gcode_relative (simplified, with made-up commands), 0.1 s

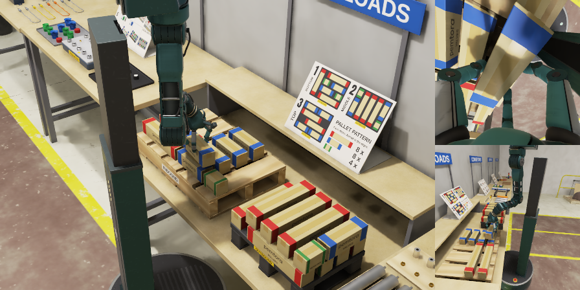R 204 185 241, -1 0 -100, -98 -18 1, 66, tips 0 -49 152, 32 19 151, -32 19 151. Base. Camera -315 -1627 1520, 27 78 -56, 95 -33 -1

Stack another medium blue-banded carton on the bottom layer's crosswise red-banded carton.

G91 G1 X10.5 Y-8.9 Z5.9 A-0.1 B-0.4 C-4.1 S49.7
